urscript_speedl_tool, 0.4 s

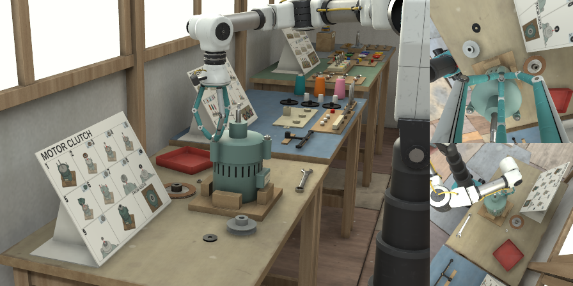R 3 477 1611, 1 100 0, -34 0 94, 13, tips 0 -13 199, 11 7 199, -11 6 199. Base. Camera 696, 0 29 96, 100 -1 0

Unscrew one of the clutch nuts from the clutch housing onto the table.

speedl(in_tool([0.000, -0.001, -0.026, 0.00, 0.00, 0.00]), a=5)
rq_move(255)
set_thumb([0.000, 0.000, 0.000])
set_index([0.000, 0.000, 0.000])
set_middle([0.000, 0.000, 0.000])
set_base([0.000, 0.000, 0.000])
